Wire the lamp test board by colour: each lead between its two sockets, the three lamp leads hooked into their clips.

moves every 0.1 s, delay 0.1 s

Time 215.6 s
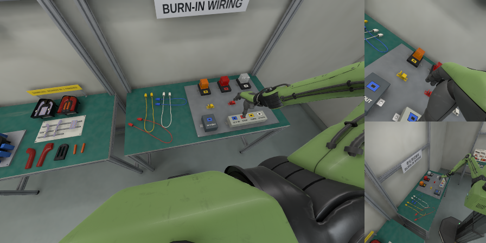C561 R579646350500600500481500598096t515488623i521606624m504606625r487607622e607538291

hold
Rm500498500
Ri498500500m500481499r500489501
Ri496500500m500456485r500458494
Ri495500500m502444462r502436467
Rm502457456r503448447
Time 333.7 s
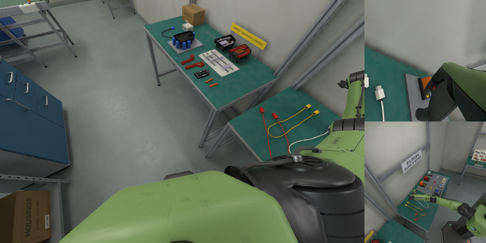C561 R689618305511587451594475476018t515524624i515570625m507543574r490540566e612579277

R499510511513507488500
R499510510513507488500
R498509510513506488500
R498509509513506488500
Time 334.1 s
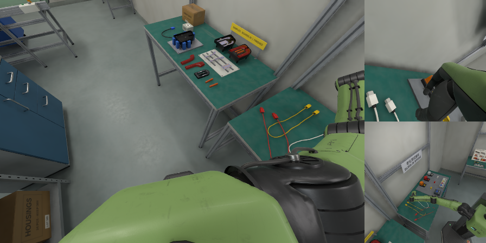C561 R690623310522591466586465462018t515524624i515570625m507543574r490540566e612583276

R497510508514507488500
R497510507514507489500
R497510507514506489500
R497510507514506489500
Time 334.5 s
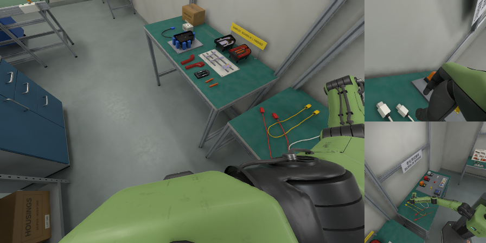C561 R689627314535592481575460447018t515524624i515570625m507543574r490540566e611586274

R496510506515506489500
R496510505515506489500
R496510504515506490500
R496510503515506490500
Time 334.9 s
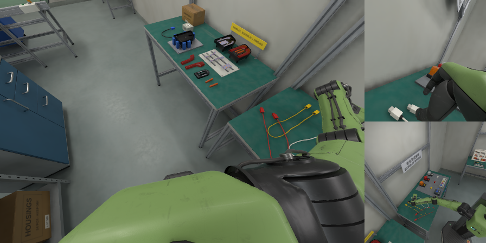C561 R688631317549587497564462433018t515524624i515570625m507543574r490540566e610589272

R495510501515506490500
R495511499515506490500
R496512498515506491500
R497514497515505492500
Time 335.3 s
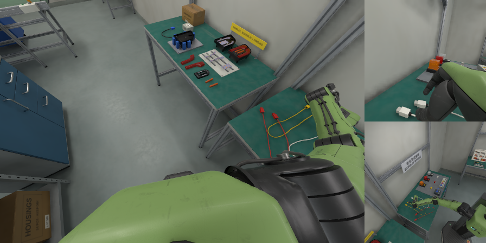C561 R687635318561579510553469421018t515524624i515570625m507543574r490540566e610593269

R497514497514504492500
R497514497513503493500
R497514497512502495500
R497513499510501497500
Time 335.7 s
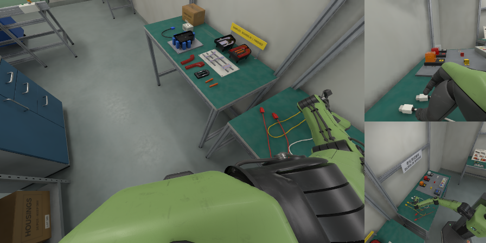C561 R686640317569569521546480413018t515524624i515570625m507543574r490540566e610595265

R498511499507500498500
R499506500504500499500
hold
hold
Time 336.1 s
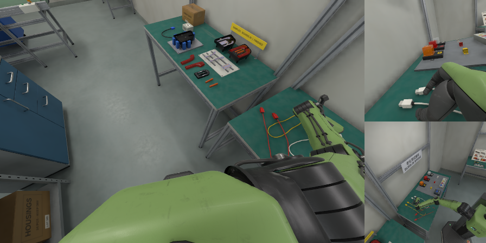C561 R685644317571565527545487412018t515524624i515570625m507543574r490540566e609597264

R513503501499496501500
R526506502499491502500
R532507502500490503500
R529506503500491504500
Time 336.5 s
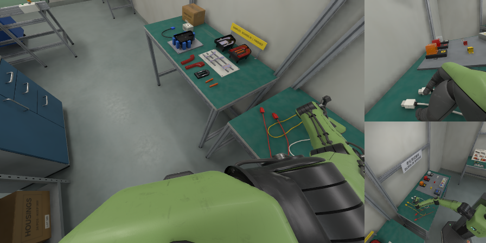C561 R692646318568567531552487415018t515524624i515570625m507543574r490540566e609596265

R522507503501493504500
R515509503502495504500
R508511504503496504500
R504509504502498504500
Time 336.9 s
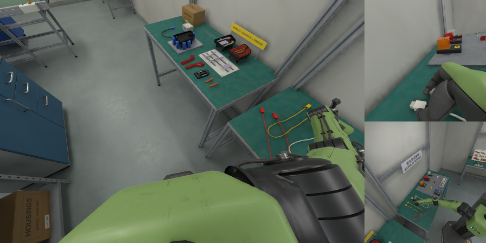C561 R700649319560570538560492420018t515524624i515570625m507543574r490540566e608595270

R501506503501499503500
hold
hold
hold
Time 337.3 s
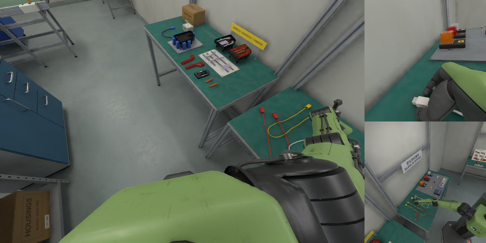C561 R701651320557571541561496421017t516525624i515570625m507543574r490540566e607595273

Rt499503500i500495500
hold
Ri500495500
Rt499503500i500495500
Rt498503500i500495500
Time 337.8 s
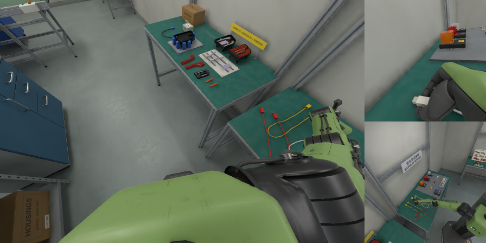C561 R701651320557571541561496421013t517527624i515566625m507543574r490540566e607595273

Rt498503500i500495500
Rt498504500i500495500
Rt498504500i500495500
Rt498505500i501494500
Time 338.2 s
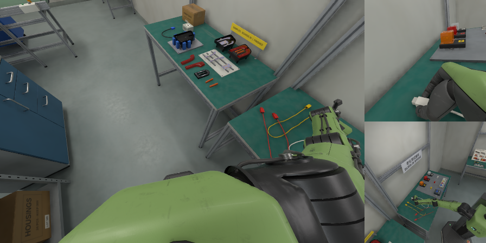C561 R701651320557571541561496421008t517529625i515560626m507543574r490540566e607595273

Rt499506498i501493498r500500499
Rt499513496i502487495m500500497r500500497
Rt500519493i503482492
Ri503484493m500500497r500500497
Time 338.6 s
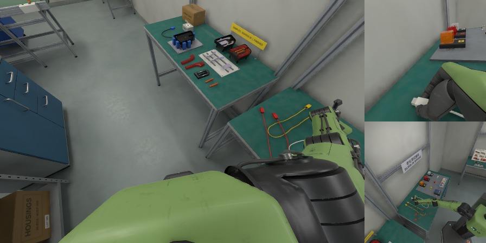C561 R701651320557571541561496421006t517529624i516557625m507543572r490540564e607595273

Rt500521494i503483493m500500497r500500497
Rt500519494i503482493m500500497
Rm500500497r500500497
hold
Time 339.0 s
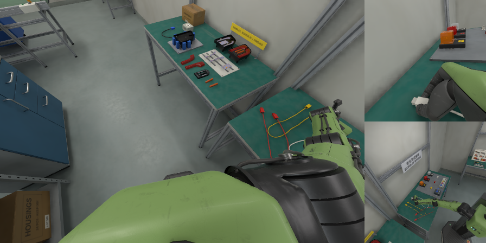C561 R701651320557571541561496421005t517531624i516558625m507543568r490540561e607595273

R500498499500499498500m500500497r500501497
R499493500499498496500
R500486500498496494500t500516495i503484494m500500497r500501498
R502480501497493492500t500511497i502489496m500500497r500501498
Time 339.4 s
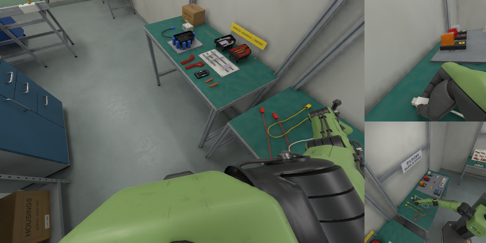C561 R700649320560569541563492423005t516531624i516558626m507544566r490541558e609595269

R505475502496490490500t500509498i502491497m500501498
R506473505496486490500i501491497m500501498r500501499
R510472506496484491500r500501499
R514471505495484491500
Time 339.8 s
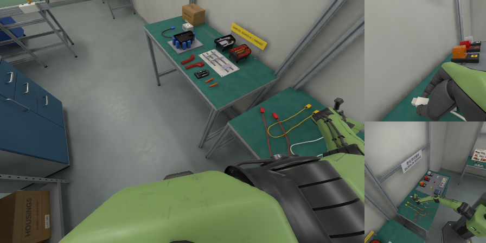C561 R703638322561563548574478436007t516530625i516558626m507545563r490542556e614589260

R514472507495484492500
R510476511495483494500
R508482512495482496500
R508486510494482498500
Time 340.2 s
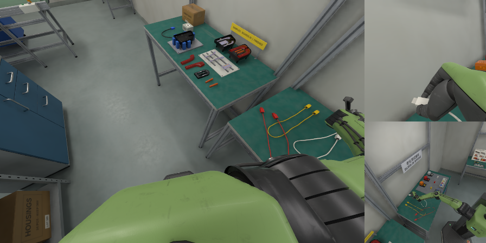C561 R707628326553562557584468457007t516530625i516558626m507545563r490543556e619579257

R508490506493482500500
R508494503493482501500
R506496501493482503500
R504497498493482504500
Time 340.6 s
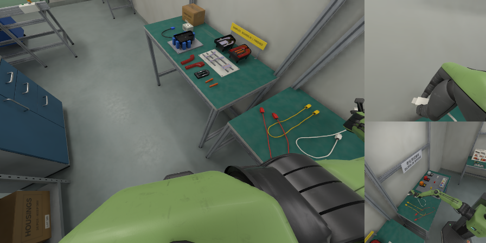C561 R710626328537569563592466483007t516530625i516558626m507545563r490543556e620573256

R502498496493483504500t502510497
R500499494493483504500
R498498492493483504500
R496497490493482504500
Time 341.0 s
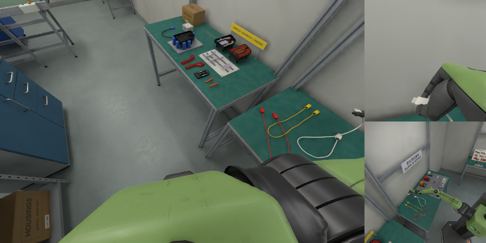C561 R709626326517577562595471510006t517530624i516558626m507545563r490543556e621570256

R493496487493482505500
R491496485493483505500
R489495483493483505500
R486494482493482505500
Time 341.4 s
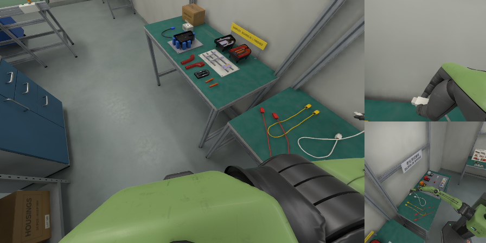C561 R706624320498583556591479535006t517530624i516558626m507545563r490543556e621569256

R484493480493482505500
R483493479493482504500
R481492477494482504500
R479491476494482505500t501511497i502490496
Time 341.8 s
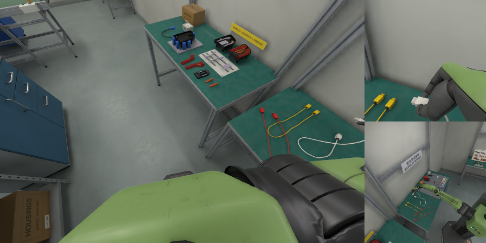C561 R698622311480587545580489559006t517530624i516558626m507545563r490543556e621568256

R477490475494482505500t501513497i502488496
R477490475494482505500t501515496i503486495
R476489474494482505500t501517495i503484494
R475489473494482505500t501518494i503482493
